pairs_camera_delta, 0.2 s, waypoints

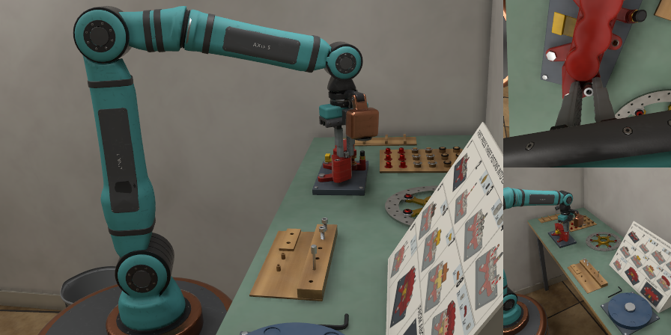R 233 -41 1311, 9 94 32, 96 -17 22, 16. Camera 505, -9 -94 -32

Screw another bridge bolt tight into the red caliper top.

position x=+3 y=+4 z=-11 rotation rx=+0.0 ry=+0.0 rz=+0.2 grip=-1
